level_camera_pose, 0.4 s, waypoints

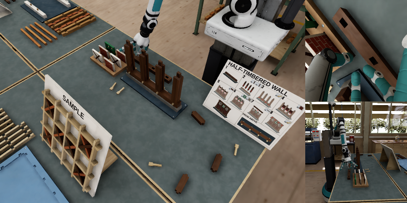R -115 913 1085, -38 93 4, 60 27 -75, 28, tips 0 -22 146, 113 -37 129, 13 18 147, -13 18 146, -113 -36 129. Base. Camera 1007, -1 81 59, 100 1 0
R471728521462593504560527425028t500500500i500500500m500500500r500500500l500500500 B500500500

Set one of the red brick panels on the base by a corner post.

R462724523475595518526525407028i499500500m500501500
